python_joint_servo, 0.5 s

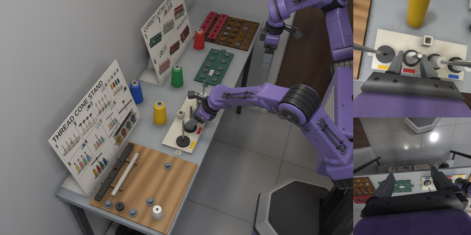R joints 152 50 63 112 -5 -122 98, 380 -191 259, 0 0 -100, 0 100 0, 94. L joints 140 -3 28 92 116 32 51, 621 48 65, 54 -5 -84, -10 -99 -1, 45. Torso joints 585. Base. Camera 405 960 1131, 19 -64 -75, -96 -29 0
right.servo_j([2.657, 0.872, 1.103, 1.956, -0.081, -2.134, 1.713])
right.gripper.move(0.094)
left.servo_j([2.448, -0.058, 0.484, 1.614, 2.020, 0.552, 0.898])
left.gripper.move(0.045)
torso.move(0.585)
base.move(0.000, 0.000, 0.000)

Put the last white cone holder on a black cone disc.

right.servo_j([2.658, 0.869, 1.103, 1.952, -0.078, -2.136, 1.713])
left.servo_j([2.642, 0.184, 0.383, 1.856, 2.003, 0.517, 0.774])
torso.move(0.584)
